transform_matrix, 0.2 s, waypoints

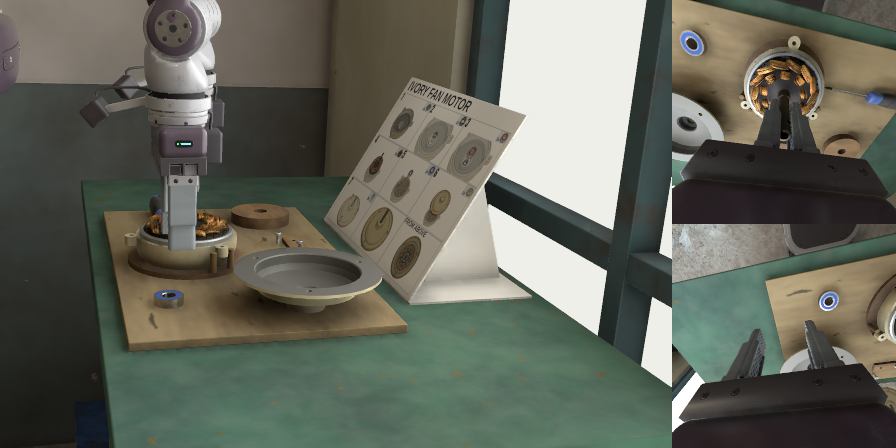R 322 -248 952, 0 0 -100, 0 100 0, 54. L 367 2 948, -1 1 -100, -1 100 1, 15. Base. Camera 199 -1208 1238, 29 92 -27, 96 -29 6
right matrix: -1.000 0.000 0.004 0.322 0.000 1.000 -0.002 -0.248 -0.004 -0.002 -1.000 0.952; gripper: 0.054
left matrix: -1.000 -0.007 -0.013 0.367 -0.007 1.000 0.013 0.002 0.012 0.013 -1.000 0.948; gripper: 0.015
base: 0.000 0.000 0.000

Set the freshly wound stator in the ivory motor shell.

right matrix: -1.000 0.000 0.003 0.323 0.000 1.000 -0.003 -0.248 -0.003 -0.003 -1.000 0.952
left matrix: -1.000 -0.007 -0.005 0.367 -0.007 1.000 0.007 0.003 0.005 0.007 -1.000 0.940; gripper: 0.000
